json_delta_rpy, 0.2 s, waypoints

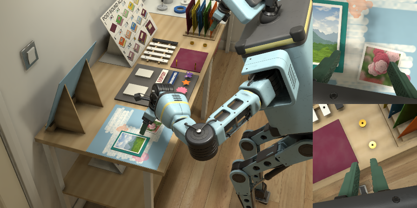R 413 -360 146, 36 -6 -93, -16 -99 1, 20. L 493 340 32, 31 4 -95, -8 -99 -6, 84. Base. Camera 25 1365 1144, 29 -69 -66, -93 -38 -1

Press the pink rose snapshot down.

{"right": {"position": {"x": 0.0, "y": -0.1, "z": 0.0}, "rotation": {"roll": 0.2, "pitch": 0.3, "yaw": 0.2}}, "left": {"position": {"x": 3.0, "y": 15.9, "z": -5.0}, "rotation": {"roll": 0.6, "pitch": 0.0, "yaw": 0.0}}, "base": {"forward": 0.1, "left": 0.2, "turn_left": 0.0}}
